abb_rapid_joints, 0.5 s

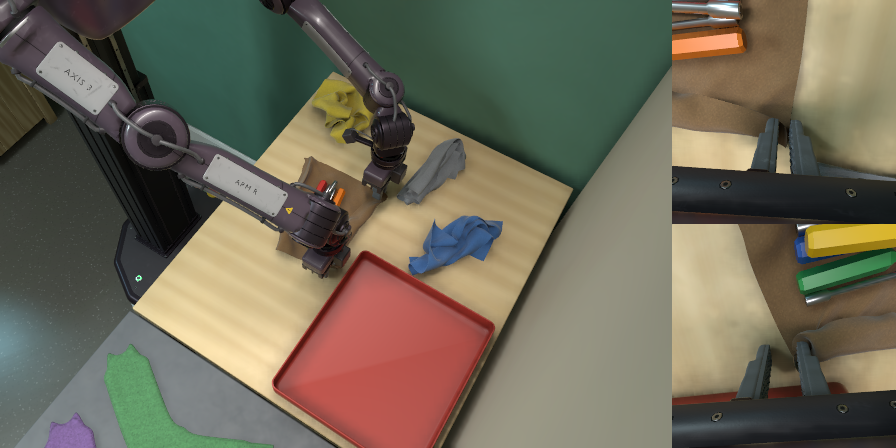R joints 48 -3 -65 18 -51 -29 90, 524 -59 820, 0 5 -100, 0 100 5, 24. L joints 25 5 -16 45 -33 -63 42, 523 160 818, 0 -5 -100, 0 100 -5, 10. Torso joints 947. Base. Camera 799 -510 1957, -24 42 -88, 85 53 2
T_ROB_R: MoveAbsJ [48.1,-3.2,-65.4,18.2,-51.3,-29.4,90.4], vmax, fine, tool0;
T_ROB_R: g_MoveTo 24.3;
T_ROB_L: MoveAbsJ [25.0,5.4,-15.9,44.7,-32.8,-63.0,42.4], vmax, fine, tool0;
T_ROB_L: g_MoveTo 10.3;
Set_torso [947.5];
Set_base [0.0,0.0,0.0];

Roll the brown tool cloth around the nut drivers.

T_ROB_R: MoveAbsJ [49.2,-0.1,-63.7,24.5,-59.4,-31.7,95.6], vmax, fine, tool0;
T_ROB_R: g_MoveTo 27.3;
T_ROB_L: MoveAbsJ [22.5,5.7,-12.7,51.9,-36.9,-68.0,44.6], vmax, fine, tool0;
T_ROB_L: g_MoveTo 26.3;
Set_base [-0.1,-0.1,0.0];
